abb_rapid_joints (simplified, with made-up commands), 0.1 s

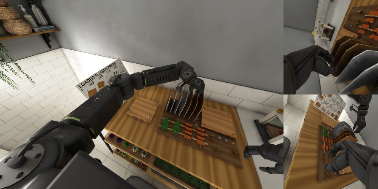R joints 117 95 -120 127 104 -56 -31, 382 -300 985, 0 0 -100, 54 84 0, 30, tips 13 18 105, 19 61 105, 5 60 106, -9 34 55, -18 33 50. L joints 82 12 -77 67 81 -51 -48, 654 -62 1021, 50 1 -87, -1 100 0, 16, tips 13 -25 105, 20 -53 105, 5 -53 105, -8 -34 55, -18 -33 50. Torso joints 725. Base. Head 26 43. Camera 128 34 1401, 66 32 -68, 44 -90 0
T_ROB_R: MoveAbsJ [117.2,95.0,-120.4,126.5,104.1,-55.5,-31.1], v10, fine, tool0;
T_ROB_R: g_MoveTo 30.0;
T_ROB_R: Set_thumb [12.8,17.9,104.5];
T_ROB_R: Set_index [19.5,60.8,105.1];
T_ROB_R: Set_middle [4.9,60.3,105.7];
T_ROB_R: Set_ring [-8.7,33.9,55.2];
T_ROB_R: Set_little [-17.7,33.1,49.7];
T_ROB_L: MoveAbsJ [82.4,12.4,-77.3,66.6,81.4,-50.8,-47.6], v10, fine, tool0;
T_ROB_L: g_MoveTo 16.0;
T_ROB_L: Set_thumb [13.0,-24.9,104.7];
T_ROB_L: Set_index [20.1,-53.5,105.5];
T_ROB_L: Set_middle [5.4,-53.5,105.0];
T_ROB_L: Set_ring [-8.3,-33.6,55.4];
T_ROB_L: Set_little [-18.0,-32.9,50.3];
Set_torso [725.4];
Set_base [0.0,0.0,0.0];
Set_head [25.9,43.0];

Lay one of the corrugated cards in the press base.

T_ROB_R: g_MoveTo 30.1;
T_ROB_R: Set_thumb [12.9,18.0,104.5];
T_ROB_R: Set_index [19.5,61.3,105.6];
T_ROB_R: Set_ring [-8.8,33.8,55.1];
T_ROB_R: Set_little [-17.3,33.1,49.9];
T_ROB_L: MoveAbsJ [82.1,12.5,-77.4,66.8,81.2,-50.5,-47.5], v20, fine, tool0;
T_ROB_L: g_MoveTo 16.2;
T_ROB_L: Set_thumb [13.1,-24.7,104.8];
T_ROB_L: Set_index [20.2,-53.6,105.5];
T_ROB_L: Set_middle [5.4,-53.6,105.1];
T_ROB_L: Set_little [-17.8,-32.9,50.3];
